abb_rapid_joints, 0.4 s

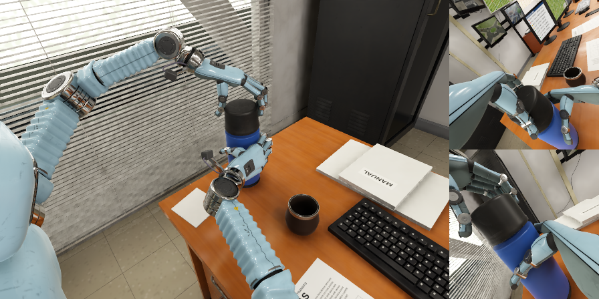R joints 80 37 -58 104 4 -50 143, 691 150 140, 16 94 -30, 99 -15 4, 101, tips 17 32 127, 26 149 126, 7 150 127, -11 150 122, -27 143 105. L joints 116 75 -72 80 112 -61 -8, 693 150 257, -1 1 -100, -75 66 2, 98, tips 17 -33 127, 25 -148 126, 6 -148 127, -11 -141 122, -28 -140 106. Torso joints 179. Camera 294 -348 618, 45 66 -61, 78 -62 -9
T_ROB_R: MoveAbsJ [80.2,36.9,-57.7,103.7,4.0,-50.2,143.5], vmax, fine, tool0;
T_ROB_R: g_MoveTo 100.5;
T_ROB_R: Set_thumb [16.7,32.3,127.4];
T_ROB_R: Set_index [25.6,148.7,126.1];
T_ROB_R: Set_middle [7.1,150.1,126.6];
T_ROB_R: Set_ring [-10.9,149.5,122.0];
T_ROB_R: Set_little [-27.4,143.2,105.4];
T_ROB_L: MoveAbsJ [116.3,75.0,-72.0,80.2,111.5,-61.0,-7.6], vmax, fine, tool0;
T_ROB_L: g_MoveTo 98.5;
T_ROB_L: Set_thumb [16.8,-33.1,127.0];
T_ROB_L: Set_index [24.8,-148.3,126.4];
T_ROB_L: Set_middle [6.2,-147.9,126.6];
T_ROB_L: Set_ring [-11.3,-141.1,122.1];
T_ROB_L: Set_little [-27.7,-140.5,105.9];
Set_torso [178.9];

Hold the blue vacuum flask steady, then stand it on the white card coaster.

T_ROB_R: MoveAbsJ [80.5,37.4,-58.6,103.5,3.9,-49.5,144.6], vmax, fine, tool0;
T_ROB_R: g_MoveTo 85.6;
T_ROB_R: Set_thumb [15.0,54.6,128.5];
T_ROB_R: Set_index [24.0,121.7,130.0];
T_ROB_R: Set_middle [6.6,132.9,128.1];
T_ROB_R: Set_ring [-10.3,144.3,123.1];
T_ROB_R: Set_little [-26.9,138.4,107.5];
T_ROB_L: MoveAbsJ [112.8,58.3,-60.8,42.9,126.7,-87.4,-55.1], vmax, fine, tool0;
T_ROB_L: g_MoveTo 83.5;
T_ROB_L: Set_thumb [16.4,-51.3,129.4];
T_ROB_L: Set_index [22.5,-126.2,129.5];
T_ROB_L: Set_middle [7.1,-134.8,127.3];
T_ROB_L: Set_ring [-10.8,-137.1,122.5];
T_ROB_L: Set_little [-27.7,-140.7,105.8];
